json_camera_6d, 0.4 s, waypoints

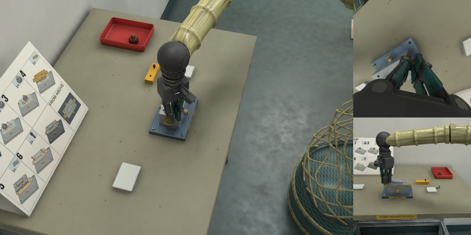R -12 -13 1372, -1 65 76, -90 33 -29, 8. Camera 1132, 0 -65 -76
{"arm": {"position": [-0.012, -0.013, 1.372], "rotation": [0.440, 0.687, -0.578, -0.898, 0.328, -0.293], "gripper": 0.008}}

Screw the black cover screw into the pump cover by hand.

{"arm": {"position": [-0.029, -0.012, 1.373], "rotation": [-0.416, 0.693, -0.589, -0.909, -0.321, 0.265], "gripper": 0.000}}
